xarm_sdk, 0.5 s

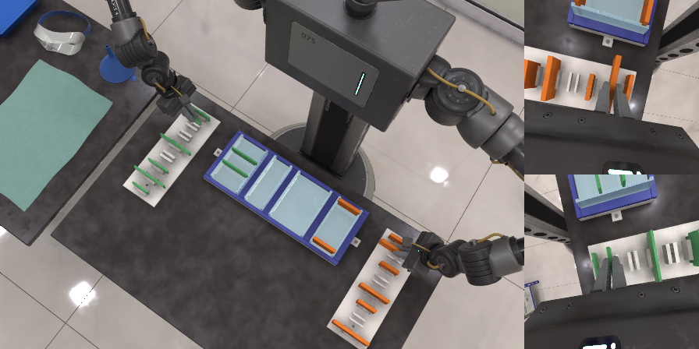R 284 -327 79, -1 44 -90, 100 0 -1, 5. L 285 382 79, 0 -43 -90, -100 -1 0, 9. Base. Camera 712 204 1454, -27 -18 -95, -57 82 1
right.set_servo_cartesian([284.3, -327.2, 79.2, -179.6, -25.9, 90.1])
right.set_gripper_position(38)
left.set_servo_cartesian([284.7, 382.0, 78.8, 179.7, -25.6, -89.6])
left.set_gripper_position(67)
base.move(0.0, 0.0, 0.0)

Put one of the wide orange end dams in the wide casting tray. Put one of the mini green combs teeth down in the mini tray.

right.set_servo_cartesian([295.4, -223.6, 98.1, -169.5, -27.4, 86.1])
right.set_gripper_position(0)
left.set_servo_cartesian([296.9, 273.7, 98.9, 172.9, -26.7, -86.9])
left.set_gripper_position(0)
